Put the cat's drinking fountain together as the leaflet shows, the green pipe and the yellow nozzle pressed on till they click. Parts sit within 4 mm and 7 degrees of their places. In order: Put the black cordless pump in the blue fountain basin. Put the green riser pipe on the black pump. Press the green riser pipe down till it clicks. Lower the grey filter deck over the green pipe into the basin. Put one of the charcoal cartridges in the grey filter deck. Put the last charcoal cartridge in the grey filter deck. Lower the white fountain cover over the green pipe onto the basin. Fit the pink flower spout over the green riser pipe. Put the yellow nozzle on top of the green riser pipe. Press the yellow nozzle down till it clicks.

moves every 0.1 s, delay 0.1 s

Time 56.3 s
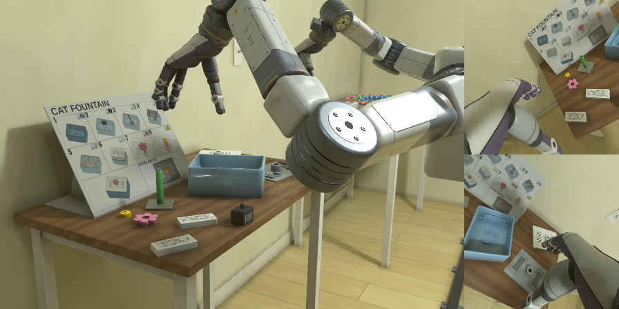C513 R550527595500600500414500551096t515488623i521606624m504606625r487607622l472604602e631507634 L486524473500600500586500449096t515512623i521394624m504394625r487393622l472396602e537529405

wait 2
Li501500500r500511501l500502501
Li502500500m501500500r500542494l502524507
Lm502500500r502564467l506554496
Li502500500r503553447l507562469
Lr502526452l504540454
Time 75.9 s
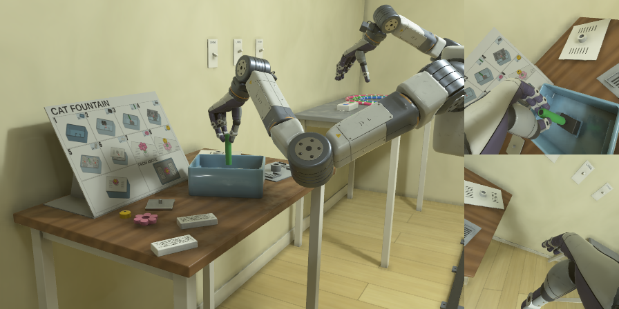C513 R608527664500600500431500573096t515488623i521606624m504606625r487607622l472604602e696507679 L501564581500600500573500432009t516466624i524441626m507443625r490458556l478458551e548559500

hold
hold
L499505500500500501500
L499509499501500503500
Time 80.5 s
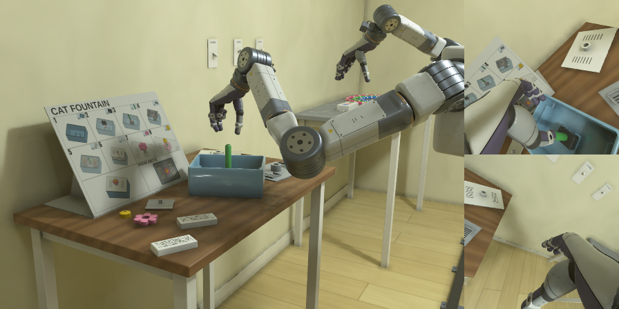C513 R608527664500600500431500573096t515488623i521606624m504606625r487607622l472604602e696507679 L505558594500600500580500440057t514489625i524418625m507417625r490460566l479461560e545558515

L538516536500487500500
L537520535500487500500
L536522534500487500500
L535525534500487500500e513512534
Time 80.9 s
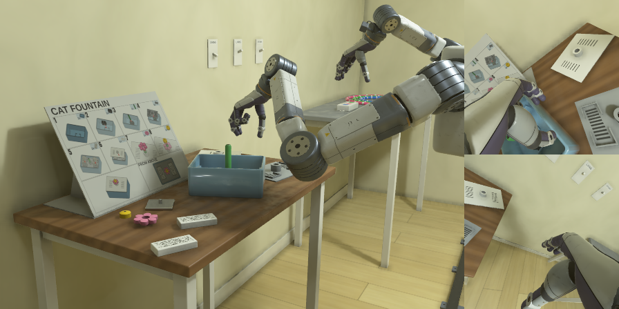C513 R608527664500600500431500573096t515488623i521606624m504606625r487607622l472604602e696507679 L521566609500600500590500457057t515489625i524418625m507417625r490460566l479461560e549564529

L535526533500487500500
L534527533500487500500
L533527531500487499500
L527523525499490500500
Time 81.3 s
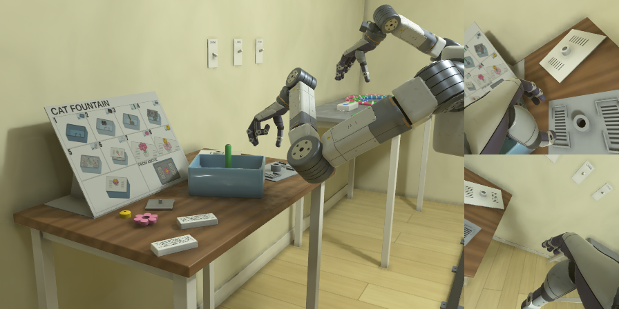C513 R608527664500600500431500573096t515488623i521606624m504606625r487607622l472604602e696507679 L535577623500600500597500475057t515489625i524417625m507417625r490460566l479461560e557569544

L519518517499494500500
L509511509
hold
L500500500
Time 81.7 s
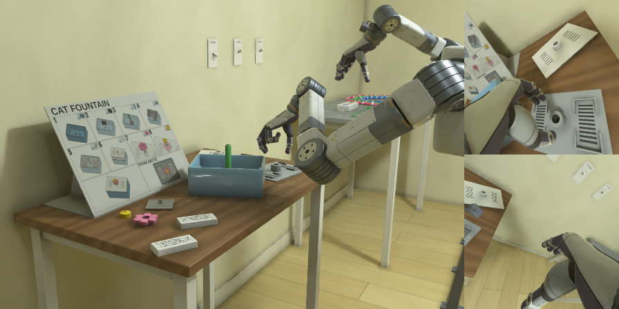C513 R608527664500600500431500573096t515488623i521606624m504606625r487607622l472604602e696507679 L540582627500600499598500481057t515489625i524417625m507417625r490460566l479461560e560572549

hold
L500502500t500494500i500505500m500505500
L500513500
L500524500t500494500i500505500m500505500
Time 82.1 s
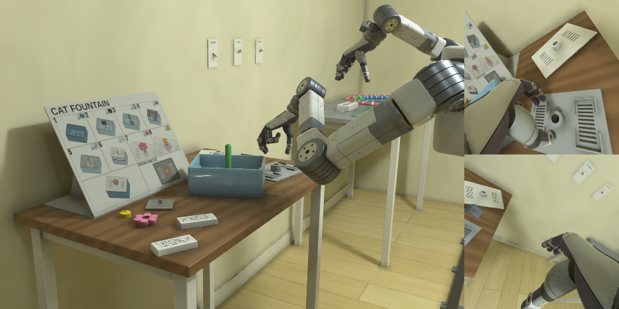C513 R608527664500600500431500573096t515488623i521606624m504606625r487607622l472604602e696507679 L540584628500600500598500480050t515486625i523421625m507421625r490460566l479461560e561572548

L500528500t500495500i500505500m500505500
L500525500i500505500m500505500e503508491
L500518500501500500500t500496500i500505500m500505500e501505493
L500511500t500496500i500505500m500505500
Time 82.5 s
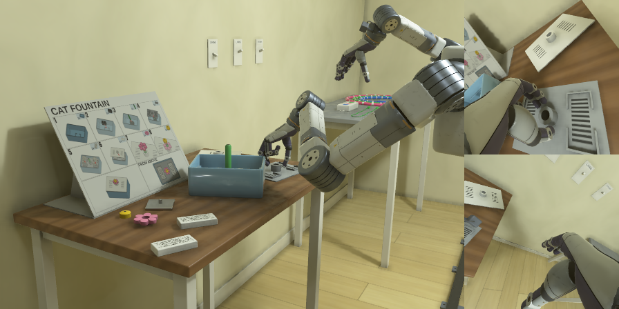C513 R608527664500600500431500573096t515488623i521606624m504606625r487607622l472604602e696507679 L540594628500600500598500480039t515481625i523427625m507426625r490460566l479461560e563576545

L500506500t500495500i500505500m500505500
Lt500495500i500505500m500505500
Lt500495500i500505500m500505500
Lt500495500i500505500m500505500
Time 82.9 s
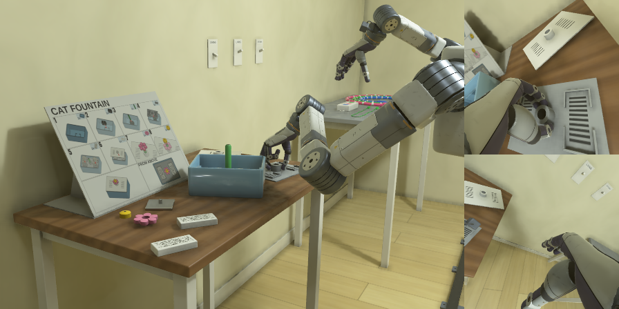C513 R608527664500600500431500573096t515488623i521606624m504606625r487607622l472604602e696507679 L540596628500600500598500480029t515476625i524432626m507432625r490460566l479461560e563577544

Lt500498500i500501500m500501500
Lt501491498i500503499m500503499r500500499l500500499
L500498500t501484495i499506498m499506497r500500497l501500497
L500487500t502480494i499509497m499508496
L500472500i499510497r500500497
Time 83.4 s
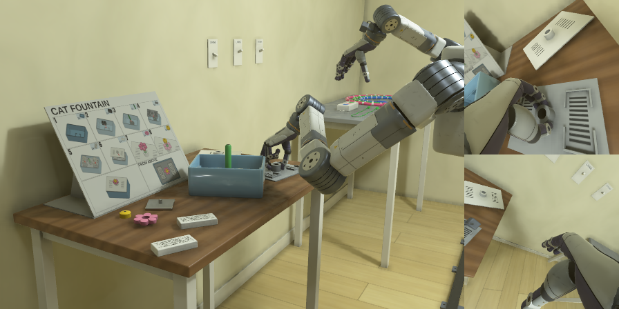C513 R608527664500600500431500573096t515488623i521606624m504606625r487607622l472604602e696507679 L540594627500600500598500480025t515473624i524433625m506433625r490460563l479461557e562576545

L500458501t502482495i498512497m500509497r500500497l501500497
L500450500500501500500
L499447499500505500500i498511497r500500497e486475512
L496447497500509500500r500500497l500500498e476465503
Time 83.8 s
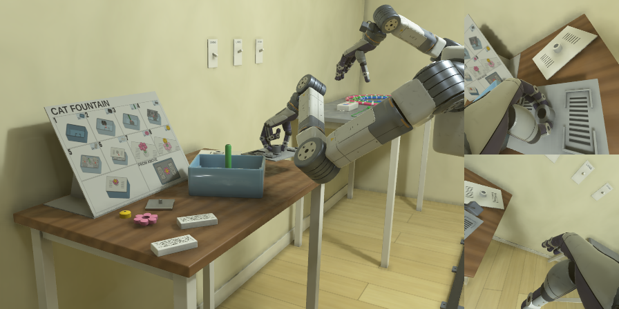C513 R608527664500600500431500573096t515488623i521606624m504606625r487607622l472604602e696507679 L540575627500600501597500478025t515473624i524433625m506434625r490460560l480461555e558568550

L490449491500514500500e473465492
L484455484499517500500e477473484
L477462477500518500500r500499498l500499499
L471469472500519500500
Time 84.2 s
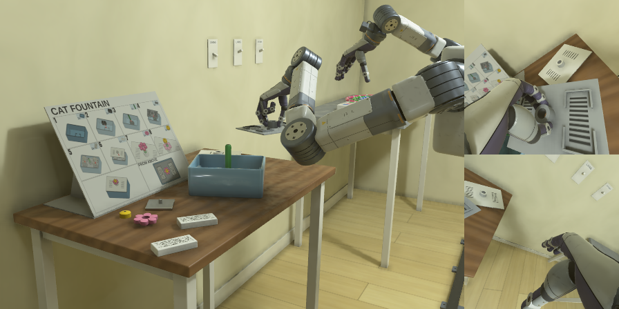C513 R608527664500600500431500573096t515488623i521606624m504606625r487607622l472604602e696507679 L534555621500600500590500456025t515473624i524433625m506434625r491460558l479461553e548556544

L466478468500519500500
L464486465500518500500r499499499l500499499
L463494464500518499500
L462498464500519499500
